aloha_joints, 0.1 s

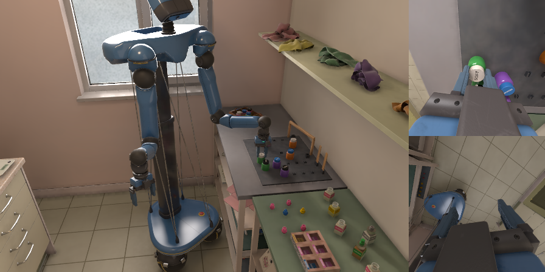R joints 45 1 116 0 -113 -45, 336 -470 992, 5 -5 -100, 0 -100 5, 94. L joints 10 9 96 0 -105 122, 481 290 933, 0 0 -100, 74 68 0, 35. Torso joints 800. Base. Camera 1309 -1026 1947, -61 61 -50, 71 70 -2
[0.183, 0.153, 1.674, 0.001, -1.829, 2.132, 0.37, 0.785, 0.025, 2.021, 0.002, -1.976, -0.784, 1.00, 0.800, 0.000, 0.000, 0.000]

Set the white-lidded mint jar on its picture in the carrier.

[0.197, 0.156, 1.764, 0.001, -1.921, 2.088, 0.00, 0.786, 0.024, 2.022, 0.003, -1.976, -0.785, 1.00, 0.800, 0.000, 0.000, 0.000]
